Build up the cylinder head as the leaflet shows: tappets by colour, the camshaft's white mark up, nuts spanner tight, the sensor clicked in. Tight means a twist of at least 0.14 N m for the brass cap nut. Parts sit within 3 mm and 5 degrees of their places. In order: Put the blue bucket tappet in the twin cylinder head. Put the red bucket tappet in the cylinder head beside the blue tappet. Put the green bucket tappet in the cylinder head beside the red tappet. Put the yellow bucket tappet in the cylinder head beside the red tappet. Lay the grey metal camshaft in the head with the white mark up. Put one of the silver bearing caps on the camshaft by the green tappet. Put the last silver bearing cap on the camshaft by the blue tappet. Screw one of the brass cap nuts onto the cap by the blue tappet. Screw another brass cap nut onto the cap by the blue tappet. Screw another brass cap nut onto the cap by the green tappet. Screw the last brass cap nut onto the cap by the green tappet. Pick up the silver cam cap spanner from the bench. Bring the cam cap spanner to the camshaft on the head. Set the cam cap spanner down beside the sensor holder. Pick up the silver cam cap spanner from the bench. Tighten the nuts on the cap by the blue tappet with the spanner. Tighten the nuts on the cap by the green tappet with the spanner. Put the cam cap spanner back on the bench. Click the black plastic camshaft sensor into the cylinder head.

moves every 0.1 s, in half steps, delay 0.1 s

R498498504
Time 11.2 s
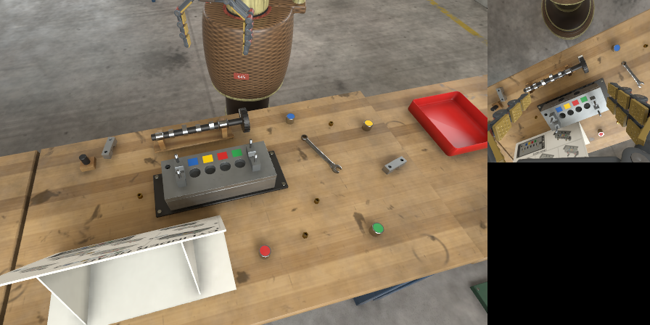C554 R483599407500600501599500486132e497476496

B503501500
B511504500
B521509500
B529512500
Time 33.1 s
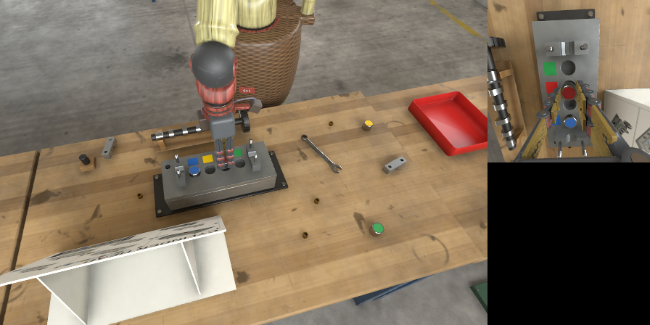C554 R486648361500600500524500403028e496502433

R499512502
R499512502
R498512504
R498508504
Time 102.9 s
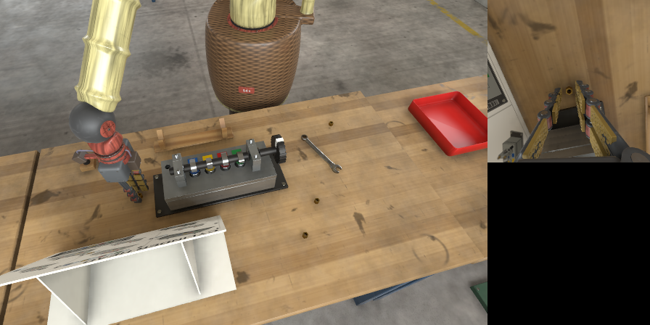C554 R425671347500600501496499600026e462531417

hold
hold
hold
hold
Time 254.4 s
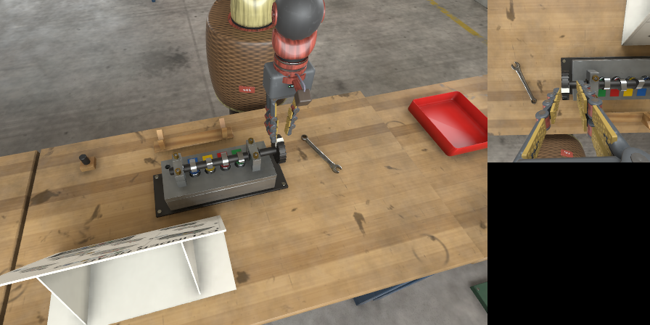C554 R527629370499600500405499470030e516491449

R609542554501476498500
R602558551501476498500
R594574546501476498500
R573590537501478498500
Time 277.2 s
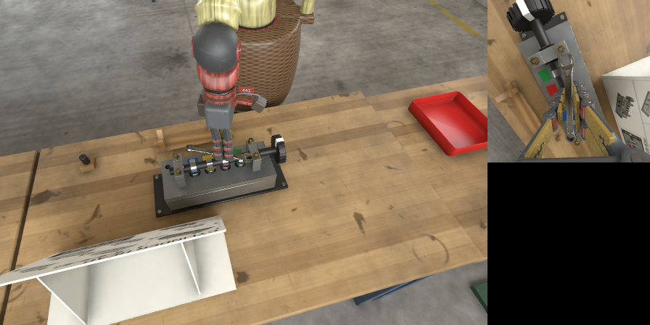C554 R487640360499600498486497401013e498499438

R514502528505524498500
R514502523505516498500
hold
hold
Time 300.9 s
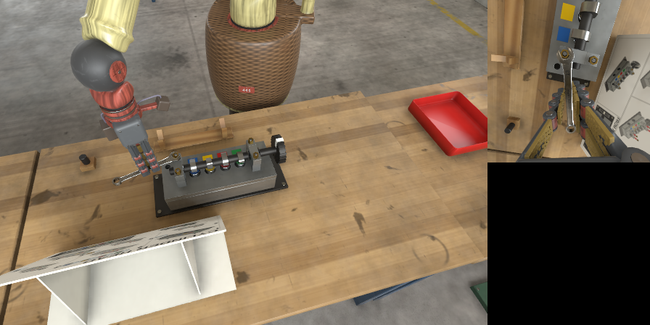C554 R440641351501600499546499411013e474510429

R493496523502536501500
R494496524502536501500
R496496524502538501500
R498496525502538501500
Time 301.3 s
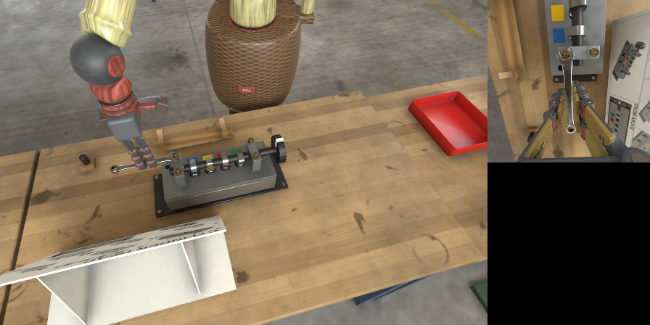C554 R438641355500600500522500402013e474508432

R498496525502538501500
R500496522502530501500
R499496517502522501500
R501496509502512501500
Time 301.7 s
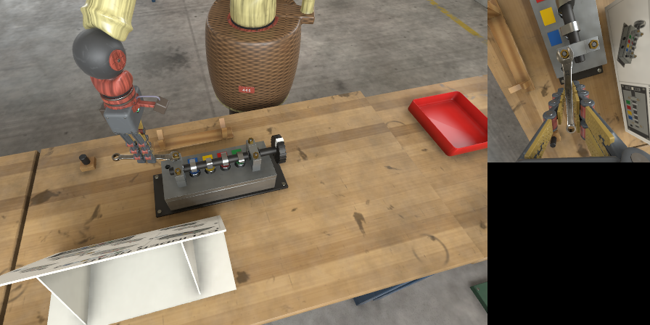C554 R438641359500600500497500400013e474507434

hold
hold
R501496507502506501500
R502496510500512500500
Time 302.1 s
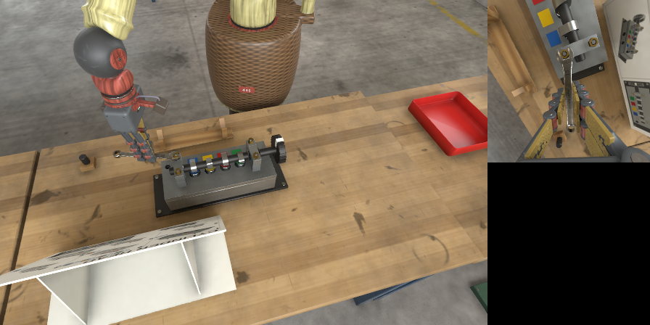C554 R438641360500600500493500400013e474506434

R502496516500520500500
R503496519500524500500
R502496516502522501500
R503496514502516501500
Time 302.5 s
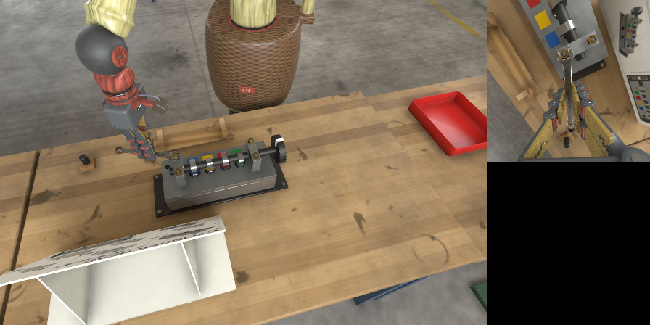C554 R438641362500600500482500402013e474505436

hold
hold
hold
R499496502500498500500
R498496499500494500500
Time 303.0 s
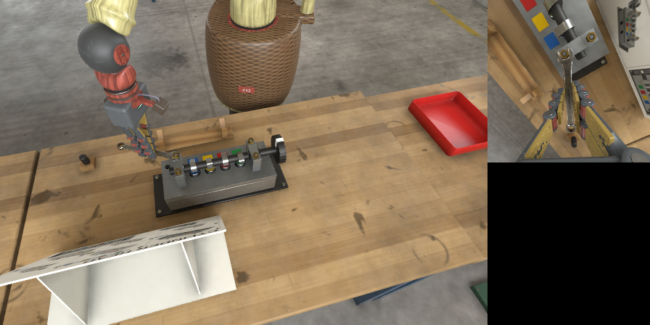C554 R438641363500600500476500403013e474505436

R493496497502492501500
R488498497
R484498498500496500500
R483494499
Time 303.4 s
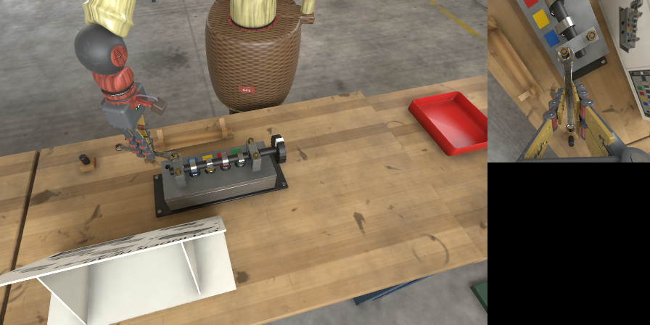C554 R437641362499600501479501402013e473506435

R488480502
R499462502
R524438506498498499500
R552426511500494500500
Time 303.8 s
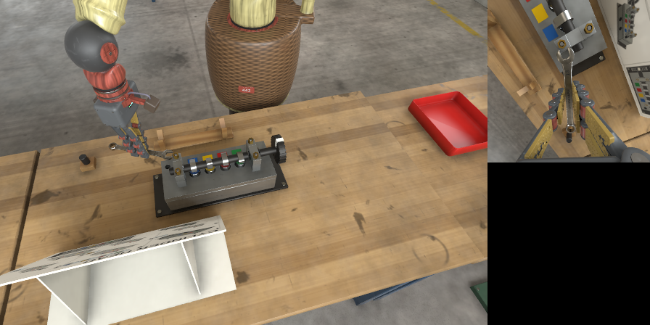C554 R434638362500600500480500402013e473505436

R589434520500492500500
R619456526500490500500
R636482528501490498500
R638498527501490498500
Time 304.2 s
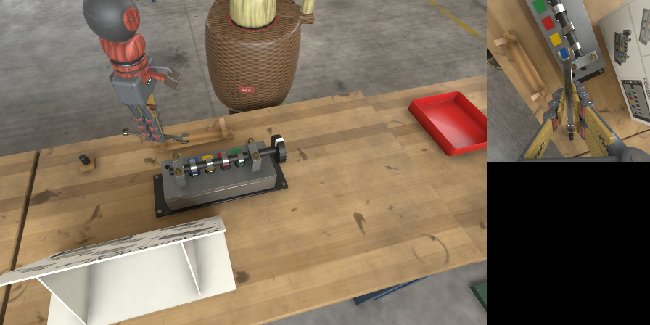C554 R450626365499600499485499401013e483495444

R631522524501490498500
R618542523501490498500
R579558518
R541562511501496498500
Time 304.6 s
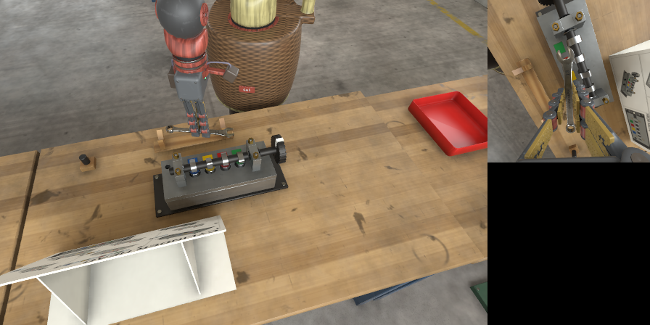C554 R476630370499600500492500400013e494492448

R511548505
R501528503
R501510503
R504502506
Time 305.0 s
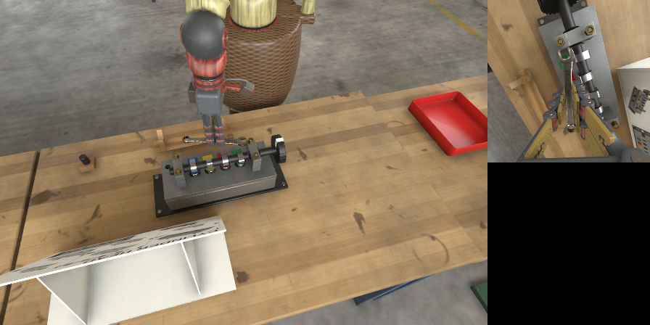C554 R481640371500600500494500400013e495496443

R505498504
R505498504
hold
hold
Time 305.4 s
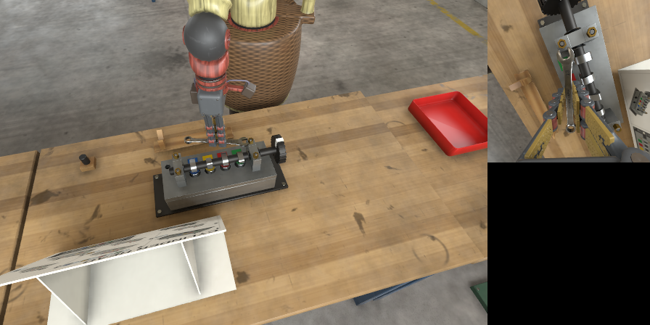C554 R482641371499600500494500400013e496496443

hold
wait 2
R497496501
R495496502
hold
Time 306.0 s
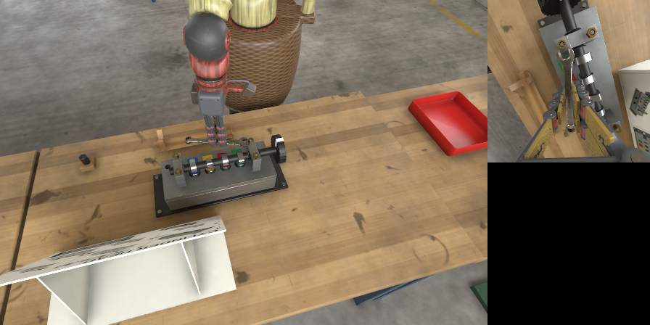C554 R482641371500600500494500400013e496496443

hold
hold
R502496501500498500500
R503496499
R504496500
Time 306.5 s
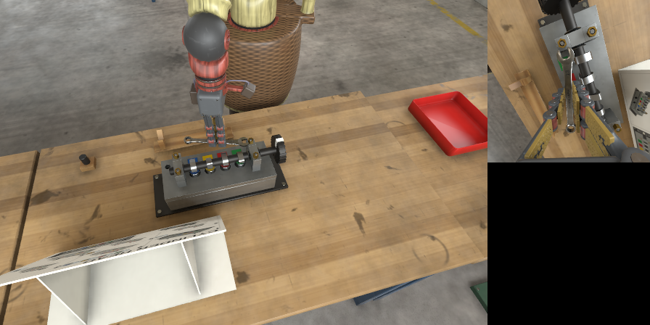C554 R482641371500600500494500400013e496496443

R504496502
R503496503
R503496503
hold
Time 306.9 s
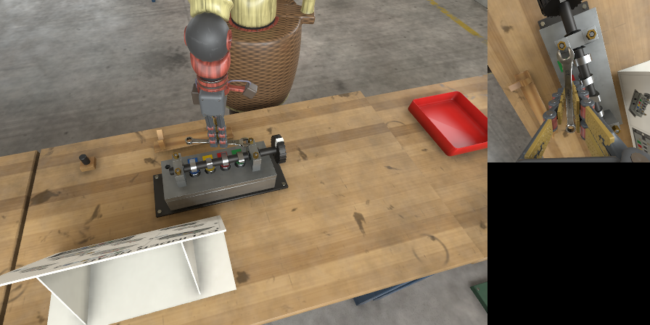C554 R483641371499600500494500400013e496496443

R503498503
hold
R501496503
R501496503
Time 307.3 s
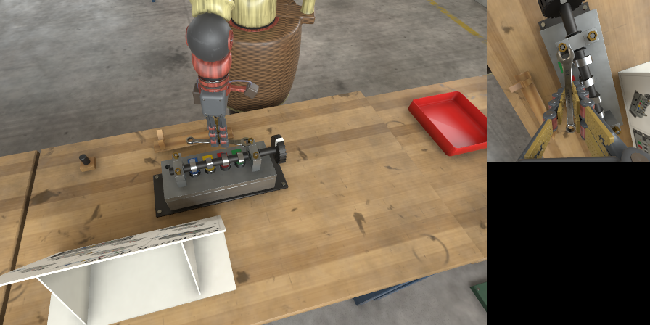C554 R483641371499600500494500400013e496496443

R503496503
hold
hold
hold
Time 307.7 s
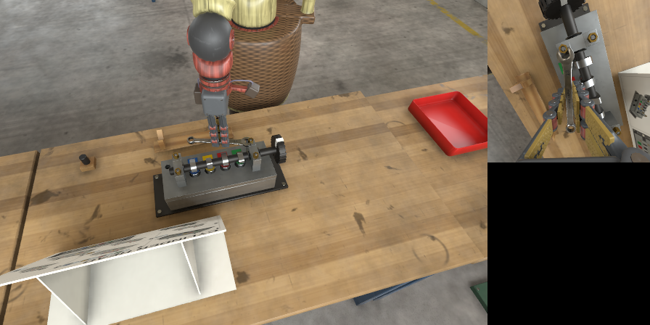C554 R484641371499600500494500400013e497496443

R503496503
R507496505
R508496506
R507496505
R503496508499506497500
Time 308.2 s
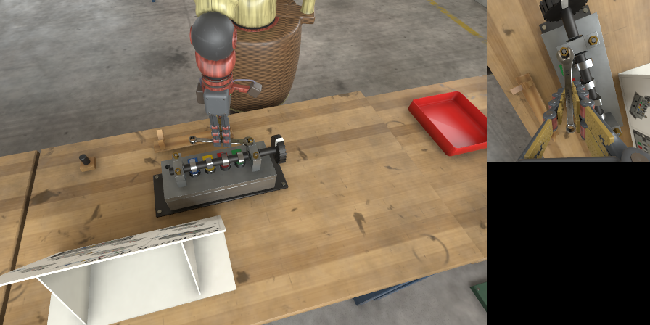C554 R485641372499600500494500400013e497496444

R501496513499514497500
R500496520500526500500
R501496524500534500500
R504498528501538498500
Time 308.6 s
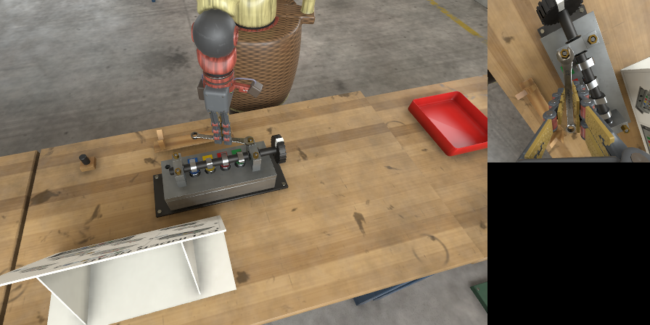C554 R486641374499600500482499402013e497495445

R504498528501540498500
R505498524501534498500
R504498517503524499500
R502496512503512499500
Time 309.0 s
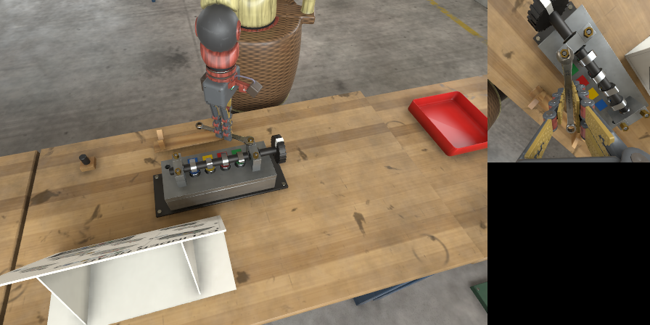C554 R487641378499600499459499409013e498493448

hold
hold
R497498503501498498500
R496498500501494498500
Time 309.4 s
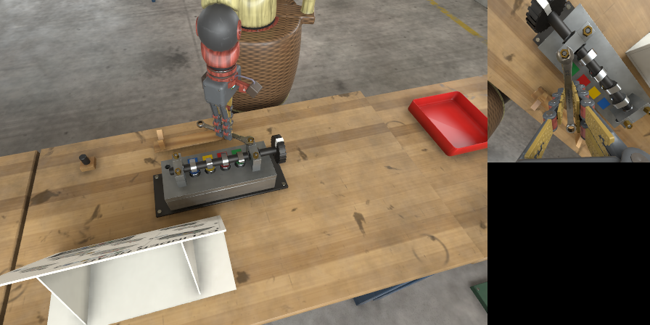C554 R487641379499600499456499410013e498493449

R489498500501492498500
R485496500502492501500
R481496503
R481494505
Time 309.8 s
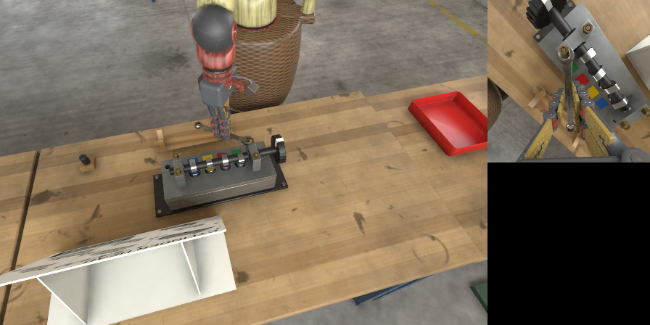C554 R485641378500600500460500408013e497493448

R485484505
R493468501500496500500
R500446485500484500500
R505434463500466500500
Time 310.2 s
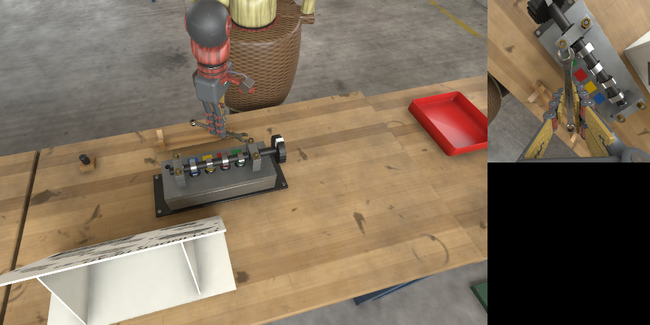C554 R483637379500600500462500407013e496492449

R507444425500446500500
R508470397500430500500
R510506387500426500500
R509530400498434499500
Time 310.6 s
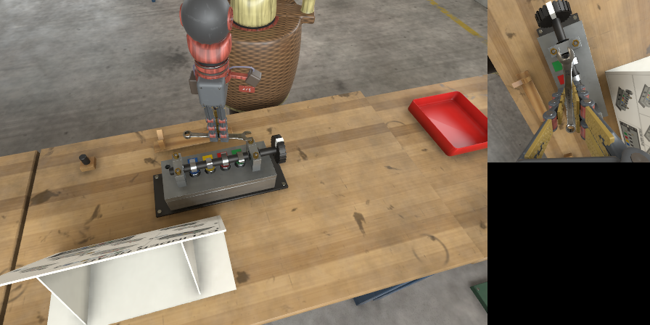C554 R485629362500600501502501400013e497493445

R506548440497452501500
R502550475496472500500
R501536498496488500500
R498520504498496499500
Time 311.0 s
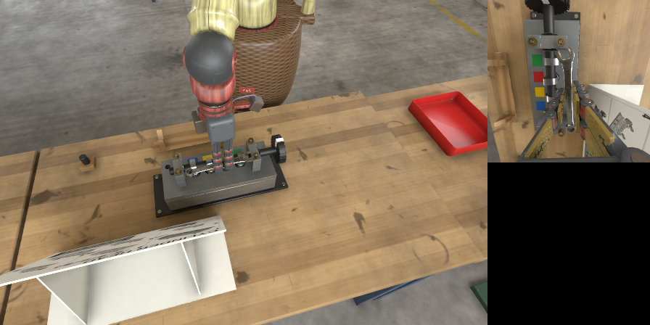C554 R486639350500600501531501405013e497502432

R500508504
R502506505
R505500504
hold
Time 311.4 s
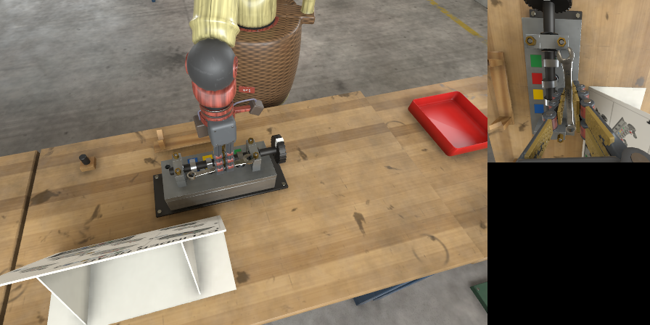C554 R486641351500600500532500405013e497504431

R500494504
hold
hold
hold
R499496502
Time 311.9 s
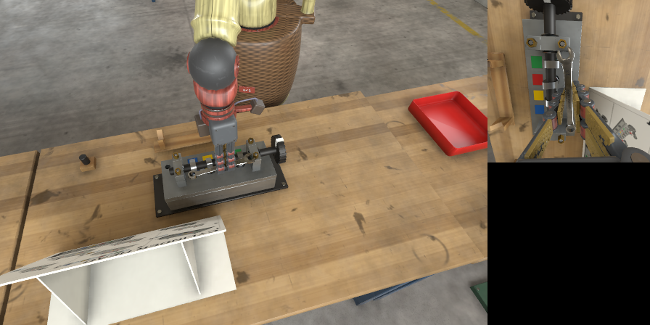C554 R487641351500600500532500405013e497503431

R502496501
R503496503
hold
R502496505
hold
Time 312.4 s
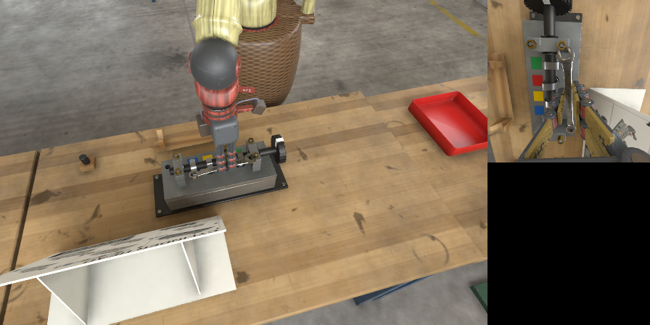C554 R487641351500600500532500405013e497503431

R500496504
hold
R502498505
hold
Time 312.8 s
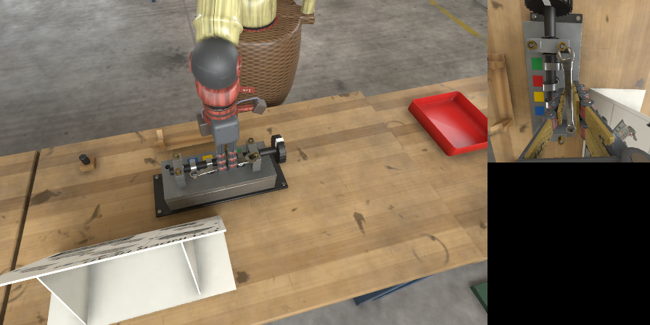C554 R488641352500600500532500405013e498503431

R502496505
hold
R500496504
hold
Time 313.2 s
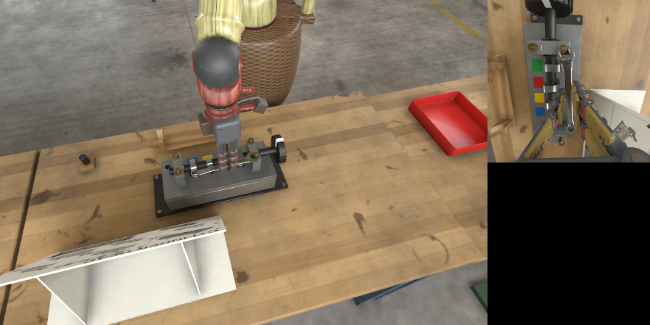C554 R488641352500600500532500405013e498503432

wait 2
R502496505
R505496509
R507496509
R505496509
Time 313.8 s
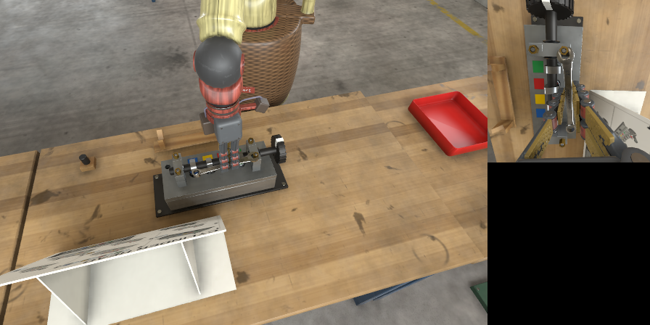C554 R489641353500600500531500405013e498503432

R501496509500504500500
R497496512500512500500
R495496517500522500500
R493496523500530500500
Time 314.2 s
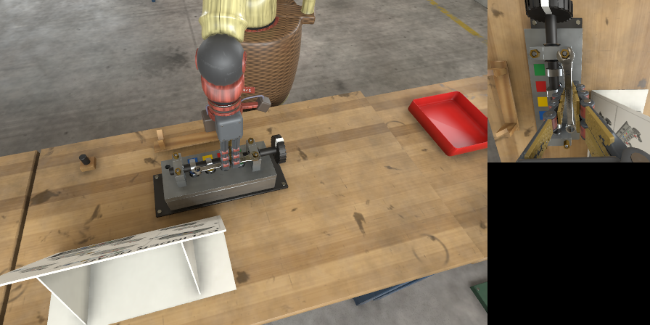C554 R490641354500600500526500403013e499502433

R494496526500534500500
R494496526501536498500
R496496524503536499500
R498496525503534499500
